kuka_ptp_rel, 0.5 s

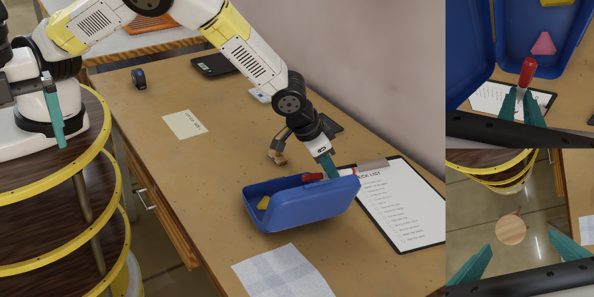R joints -30 17 1 92 -8 75 33, 510 48 389, 0 0 -100, 0 100 0, 110. L joints 24 46 -32 91 14 14 20, 528 689 102, 18 47 -87, -96 28 -5, 15. Camera 1099 67 776, -70 39 -60, 48 88 1

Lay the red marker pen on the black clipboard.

R: PTP_REL {A1 0.05, A2 -0.04, A3 0.00, A4 0.04, A5 0.03, A6 -0.03, A7 -0.08}
L: PTP_REL {A1 19.96, A2 12.15, A3 13.98, A4 -30.93, A5 -3.14, A6 12.63, A7 -16.58}
L: GRIP(0.0)
